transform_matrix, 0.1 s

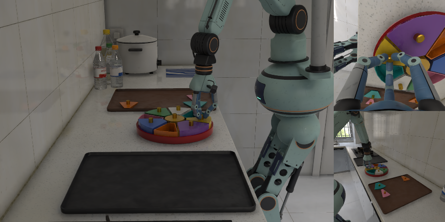R 371 339 66, 2 0 -100, 98 -21 2, 10, tips 0 -11 146, 11 7 146, -12 7 146. Base. Camera 495 1697 514, 0 -95 -30, -100 0 -1
matrix: 0.211 0.977 0.023 0.371 0.977 -0.211 0.004 0.339 0.009 0.022 -1.000 0.066; gripper: 0.010; thumb: 0.000 -0.011 0.146; index: 0.011 0.007 0.146; middle: -0.012 0.007 0.146
base: 0.000 0.000 0.000

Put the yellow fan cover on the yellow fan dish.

matrix: 0.203 0.979 0.023 0.371 0.979 -0.203 0.004 0.339 0.009 0.022 -1.000 0.067; gripper: 0.014; thumb: 0.000 -0.014 0.146; index: 0.014 0.009 0.146; middle: -0.014 0.009 0.146
